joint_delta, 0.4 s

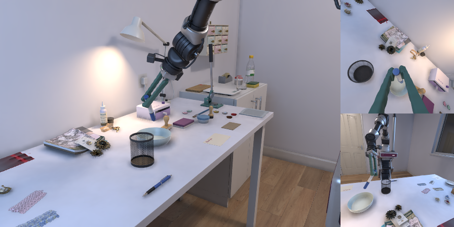R joints 12 59 -14 79 86 24 32, 787 -206 196, 64 3 -77, 64 -58 51, 13. Torso joints 282. Camera 150 550 444, 55 -78 -29, -82 -57 0

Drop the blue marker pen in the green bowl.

R512569513433475445295498
